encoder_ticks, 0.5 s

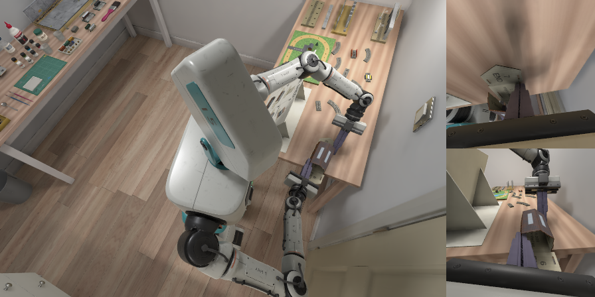R joints 60 10 -112 93 -38 -16 -68, 355 232 40, 19 92 -35, 95 -27 -17, 2. L joints 76 54 -109 58 -37 76 -120, 457 318 23, -18 -66 -73, 96 -26 0, 1. Torso joints 391. Base. Camera 188 -254 1098, -19 40 -90, 96 26 -9
2734,2164,770,3103,1611,1862,1274,2,2910,2659,808,2703,1626,2913,685,1,391,0,0,2048

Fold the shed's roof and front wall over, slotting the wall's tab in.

2785,2130,701,3112,1638,1779,1215,5,2911,2658,805,2705,1620,2908,687,0,391,0,0,2048
